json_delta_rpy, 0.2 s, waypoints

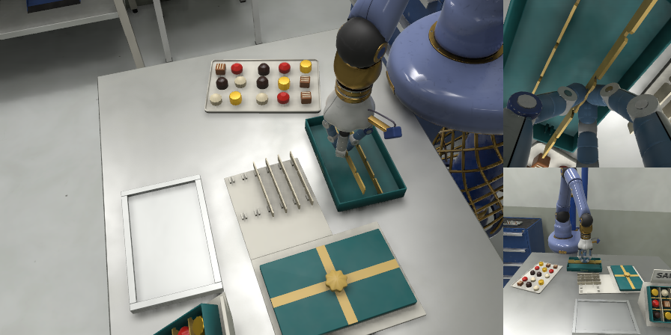R 382 224 956, 0 0 -100, 99 13 0, 0, tips 0 -9 146, 5 4 146, -6 4 146. Camera 581 743 1657, -2 -58 -82, -99 12 -6

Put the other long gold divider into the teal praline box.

{"arm": {"position": {"x": 0.0, "y": -0.6, "z": -0.5}, "rotation": {"roll": -0.7, "pitch": 0.6, "yaw": -0.2}, "thumb": {"thumb_x": 0.0, "thumb_y": 12.4, "thumb_z": -6.6}, "index": {"index_x": -14.6, "index_y": -8.9, "index_z": -10.8}, "middle": {"middle_x": 15.8, "middle_y": -9.6, "middle_z": -11.2}}}
